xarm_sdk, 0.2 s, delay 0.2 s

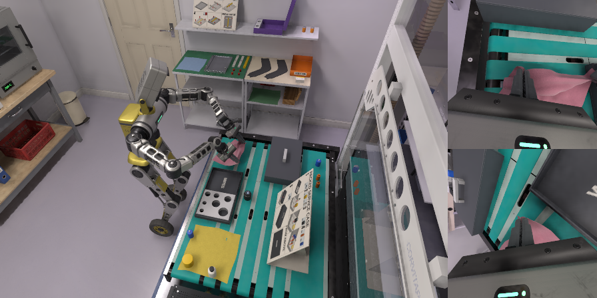R 604 -83 71, 59 13 -80, -57 -64 -52, 2. L 611 91 69, 65 -14 -75, -22 -98 0, 2. Base. Camera 826 -1231 1370, -18 68 -71, 98 21 -4
right.set_servo_cartesian([603.7, -82.6, 70.5, -147.0, -17.5, -52.6])
right.set_gripper_position(15)
left.set_servo_cartesian([610.8, 91.4, 69.3, -179.8, -41.7, -12.9])
left.set_gripper_position(18)
base.move(0.0, 0.0, 0.0)

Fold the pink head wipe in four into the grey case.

right.set_servo_cartesian([657.8, -84.6, 43.3, -146.8, -17.6, -52.6])
right.set_gripper_position(0)
left.set_servo_cartesian([664.3, 89.1, 40.6, -179.8, -41.9, -12.8])
left.set_gripper_position(2)
base.move(0.1, 0.0, 0.0)
